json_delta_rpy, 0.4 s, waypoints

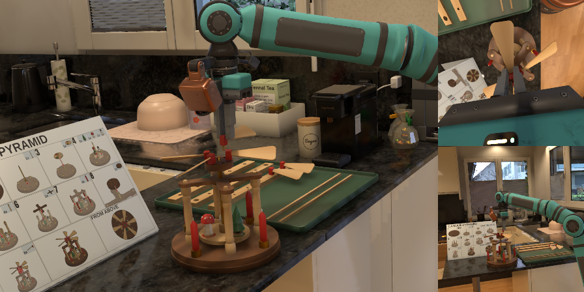R 662 290 1159, 1 2 -100, -98 18 -1, 11. Camera 111 1480 1469, 42 -87 -25, -91 -41 -8

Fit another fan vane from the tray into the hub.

{"arm": {"position": {"x": 0.1, "y": 4.6, "z": -4.0}, "rotation": {"roll": 0.2, "pitch": 0.1, "yaw": 0.4}, "grip": 0.08}}
